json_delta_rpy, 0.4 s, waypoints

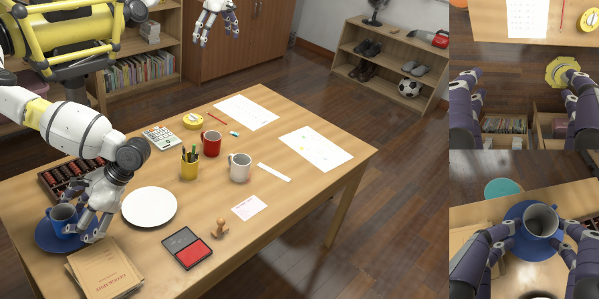R 831 -407 60, -27 -53 -80, -94 32 11, 72, tips 30 -15 235, 29 82 234, -29 81 235, -29 -36 235. L 335 647 304, 0 0 -100, 0 -100 0, 202, tips 29 117 235, 29 -117 234, -29 -117 234, -29 117 234. Camera 1669 -660 1020, -53 59 -61, 69 72 9

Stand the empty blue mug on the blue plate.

{"right": {"position": {"x": -0.2, "y": 0.0, "z": 1.2}, "rotation": {"roll": 0.0, "pitch": 0.2, "yaw": 0.0}, "grip": 0.47, "thumb": {"thumb_x": 0.0, "thumb_y": -8.8, "thumb_z": -3.6}, "index": {"index_x": 0.0, "index_y": 16.0, "index_z": -1.7}, "middle": {"middle_x": 0.0, "middle_y": -0.3, "middle_z": -0.7}, "ring": {"ring_x": 0.0, "ring_y": 0.1, "ring_z": 0.1}}, "left": {"position": {"x": -0.2, "y": 0.0, "z": 0.1}}}
